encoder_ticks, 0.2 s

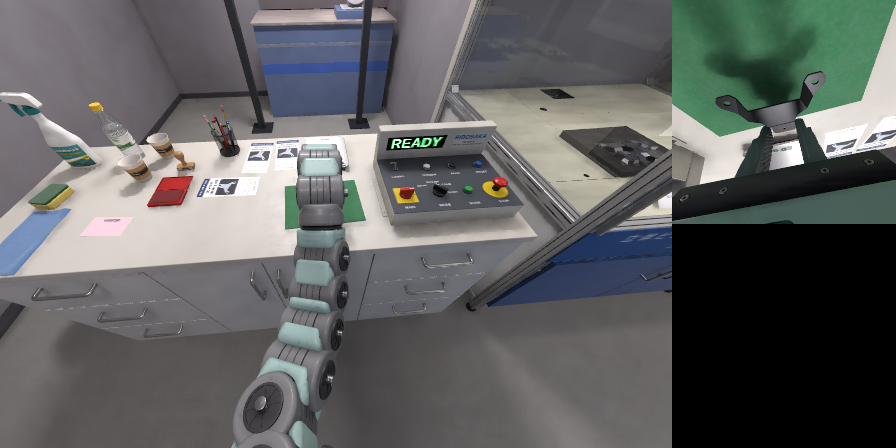R joints -34 22 28 14 27 -31 -2, 890 -1 54, 62 1 -79, -1 100 0, 33. Torso joints 145. Base. Camera 295 -6 566, 62 -5 -79, -8 -100 0
1665,2302,2365,2212,2359,1694,2025,33,145,0,0,2048

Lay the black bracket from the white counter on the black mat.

1648,2323,2379,2219,2344,1667,2012,0,144,0,0,2048
